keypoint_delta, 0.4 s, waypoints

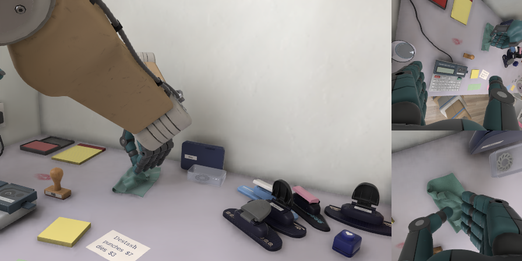R -129 366 874, 4 100 -3, 81 -5 -58, 19, tips 0 -23 179, 43 22 183, 14 22 183, -14 22 183, -43 22 183. L -528 156 736, 42 90 4, 91 -42 -2, 156, tips 0 97 180, 43 -93 183, 14 -93 183, -14 -93 183, -43 -93 183. Camera 426, 2 29 96, 100 -7 0

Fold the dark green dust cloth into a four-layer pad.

R480500504516500494484500491t500507499i500494499m500494499r500494499l500494499 L500500499500500502500501502
